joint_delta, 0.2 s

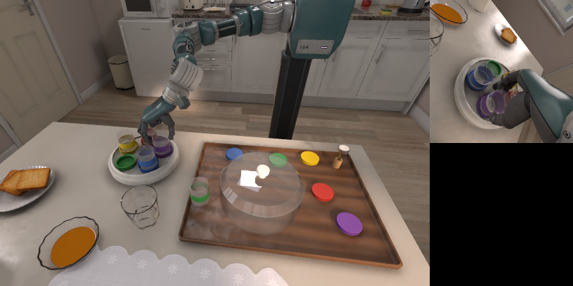R joints 70 67 -72 85 45 -89 88, 557 -501 95, -4 -2 -100, 32 -95 0, 50, tips 15 14 125, 24 78 125, 7 80 125, -11 43 56, -22 42 51. Torso joints 602. Base. Camera 1086 -240 529, -76 -12 -63, -14 99 -2

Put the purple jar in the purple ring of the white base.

R500500500500500500500511t500494500i500508500m500505500r501497503l500499501 B500500500
